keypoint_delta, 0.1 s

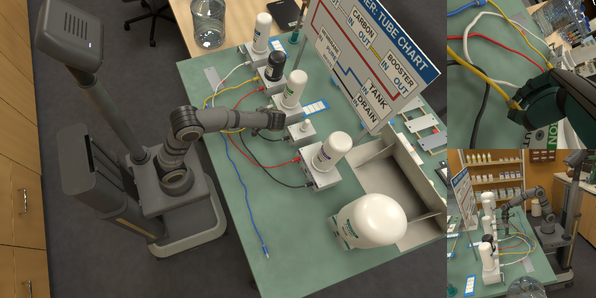R 160 987 573, 14 99 3, -28 0 96, 9, tips 14 30 103, 19 52 105, 5 52 105. Base. Camera 1043, 0 91 41, 100 0 0

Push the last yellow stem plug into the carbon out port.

R508510508498501511502501493t502521491i499489496m500490496 B500500500
